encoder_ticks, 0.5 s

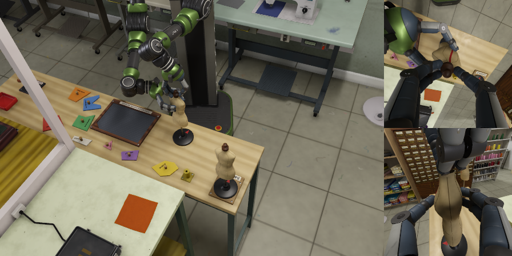R joints 2 27 52 81 -95 -5, 688 -24 240, 58 80 -17, 81 -59 0, 43, tips 0 -31 145, 12 29 147, -12 29 146. L joints -27 56 44 -40 -109 -82, 694 -21 310, -1 0 -100, 17 99 0, 20, tips 0 19 145, 12 -18 147, -12 -18 146. Torso joints 816. Base. Camera 1709 182 1338, -62 -10 -78, -5 100 -8
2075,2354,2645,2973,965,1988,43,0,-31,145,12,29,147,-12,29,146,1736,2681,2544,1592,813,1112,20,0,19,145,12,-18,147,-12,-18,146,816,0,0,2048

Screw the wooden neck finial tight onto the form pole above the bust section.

2076,2353,2645,2972,964,1988,28,0,4,130,12,1,137,-12,2,138,1759,2502,2882,1779,1130,394,0,0,-5,133,12,3,138,-12,0,139,816,0,0,2048
